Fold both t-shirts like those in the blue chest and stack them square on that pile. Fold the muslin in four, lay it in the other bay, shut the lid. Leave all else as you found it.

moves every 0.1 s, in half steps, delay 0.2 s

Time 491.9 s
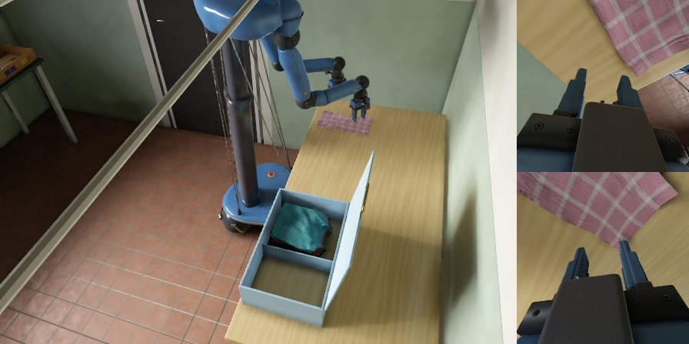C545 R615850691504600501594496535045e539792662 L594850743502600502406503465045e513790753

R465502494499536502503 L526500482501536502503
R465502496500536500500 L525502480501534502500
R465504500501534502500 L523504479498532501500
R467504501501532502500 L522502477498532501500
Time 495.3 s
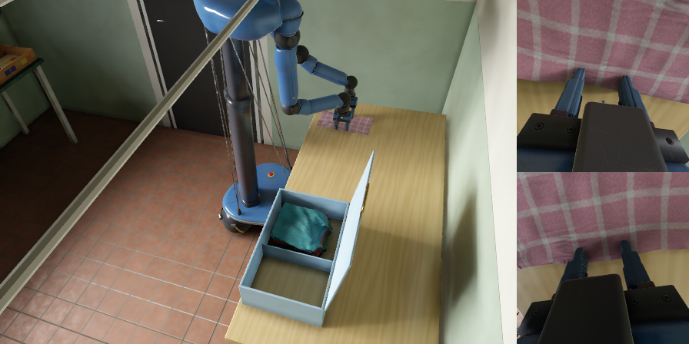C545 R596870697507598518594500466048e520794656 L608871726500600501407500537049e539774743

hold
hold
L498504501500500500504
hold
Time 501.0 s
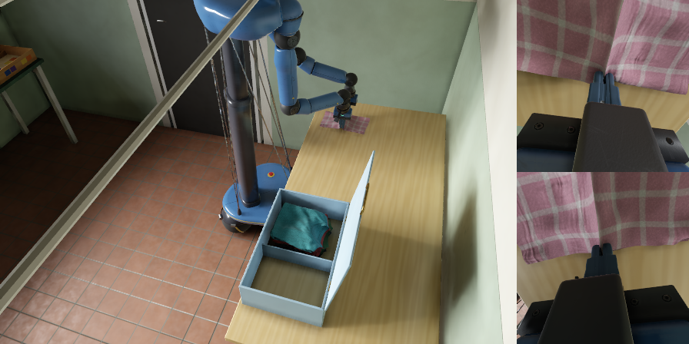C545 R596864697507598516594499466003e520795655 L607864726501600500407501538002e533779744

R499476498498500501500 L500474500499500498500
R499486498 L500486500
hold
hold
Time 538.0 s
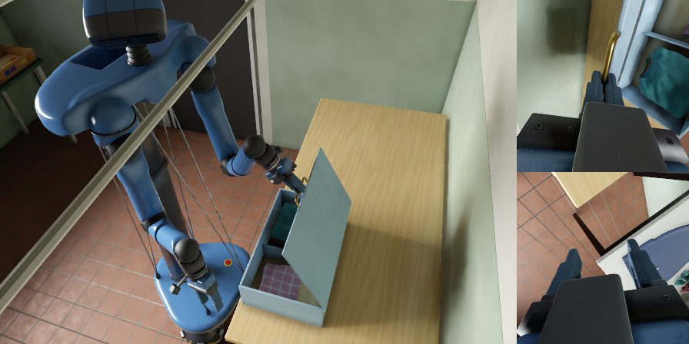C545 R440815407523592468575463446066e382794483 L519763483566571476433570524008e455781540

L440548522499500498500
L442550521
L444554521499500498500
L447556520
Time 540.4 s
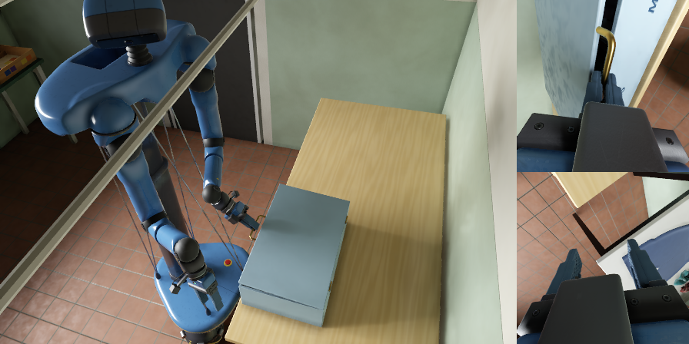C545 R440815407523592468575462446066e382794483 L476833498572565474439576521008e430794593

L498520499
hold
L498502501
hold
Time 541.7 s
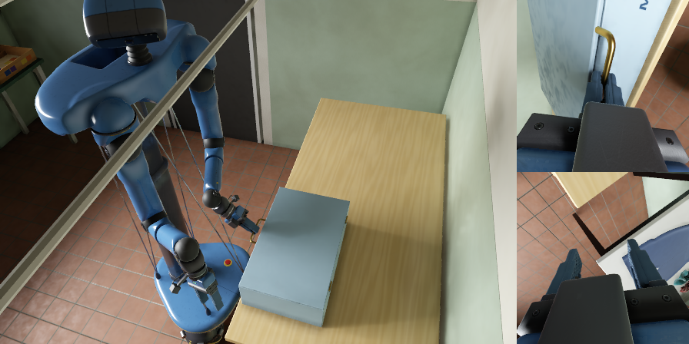C545 R440815407523592468575462446066e382794483 L476838498573563474440577521008e430794592

L479484506510500526518
L469468509510500528500
L473460514510500526508
L492460523504500520500
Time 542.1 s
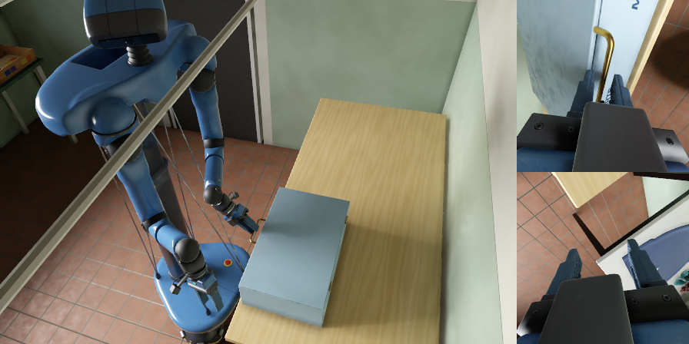C545 R440815407523592468575463446066e382794483 L473836499564573477431568524026e430794592

L512464534498496515509
L521464544496494514500
L524462547495494512510
L528466552495494512500
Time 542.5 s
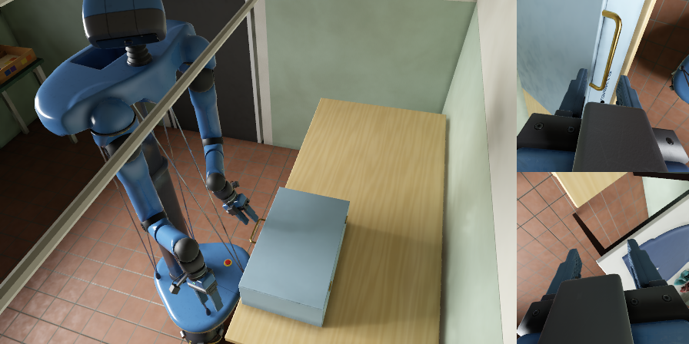C545 R439815407523592468575462446066e382794483 L472827505553582479421556524043e429794594

L530472558496492514509
L533476561495490510500
L533478563495490506509
L536480566497490503500
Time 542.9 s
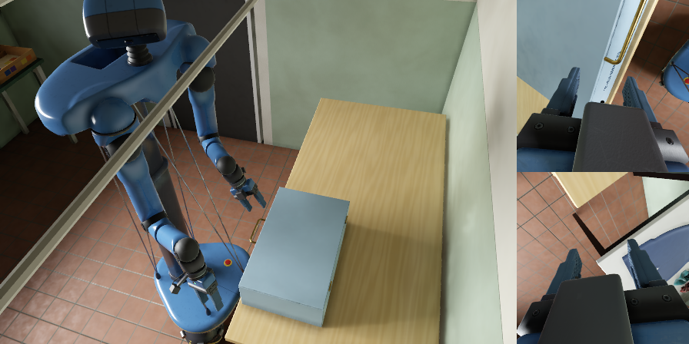C545 R440815407523592468575462446066e382794483 L479820517545587479414549517062e424792600

L539484568497490503509
L537486568497490503500
L536488566497490503508
L535490563497490503500
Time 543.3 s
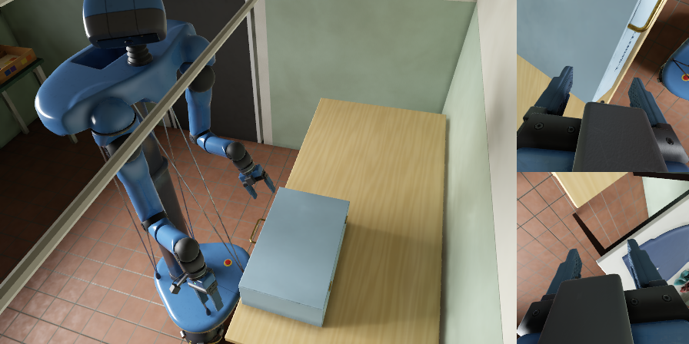C545 R440815407523592468575462446066e382794483 L487816532544587479412546509080e414790603

L535492561497490503506
L531496557499490502500
L527498550499492502500
L515500529
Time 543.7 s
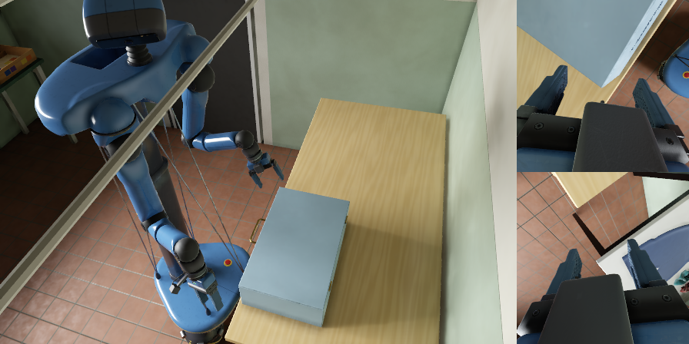C545 R439815407523592468575462446066e382794483 L495814546543588479410544501094e406790598

L505500509
hold
hold
hold
hold
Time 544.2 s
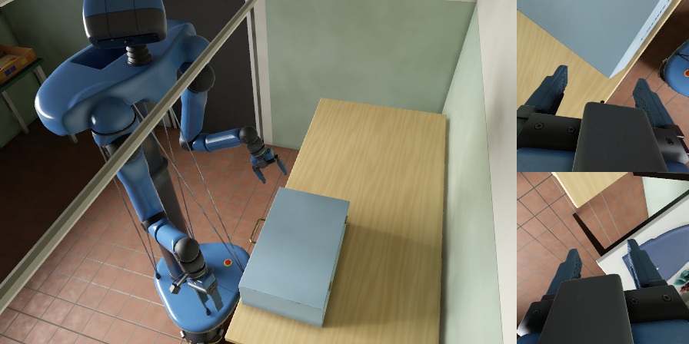C545 R440815407523592468575462446066e382794483 L497814551542588480410543499094e404790593

hold
L499502498
hold
L500500500
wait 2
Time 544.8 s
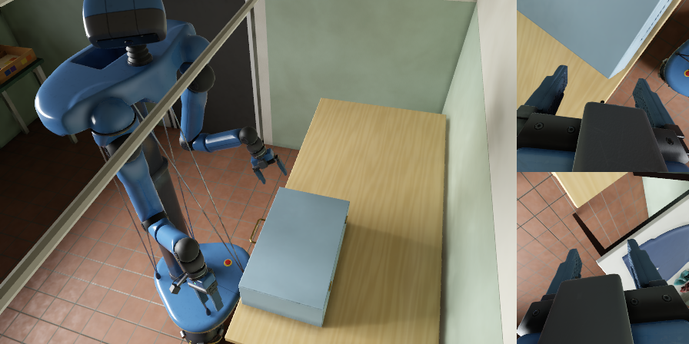C545 R440815407523592468575462446066e382794483 L497814550542588480410543499094e404790593

hold
hold
hold
hold
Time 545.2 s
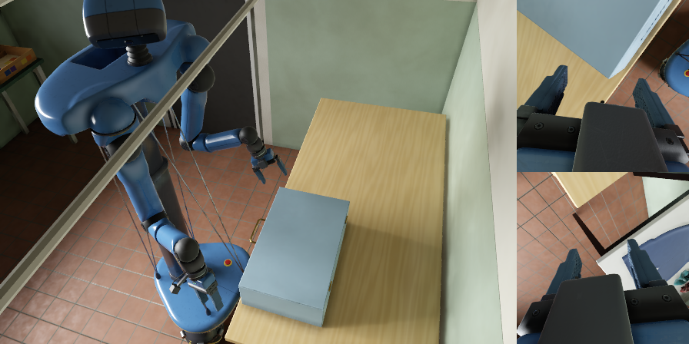C545 R440815407523592468575462446066e382794483 L497814551542588480410543499094e404790593

hold
hold
hold
hold
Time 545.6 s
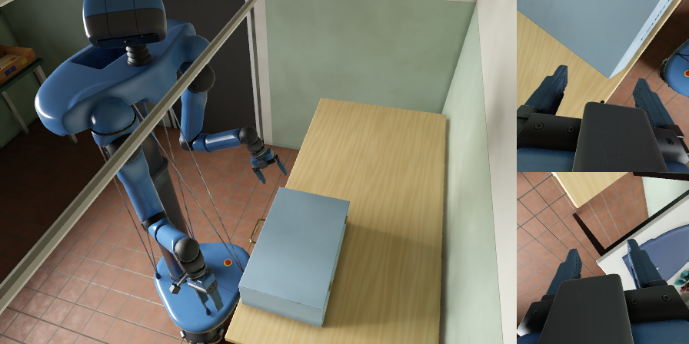C545 R440815407523592468575462446066e382794483 L497814551542588480410543499094e404790593

done
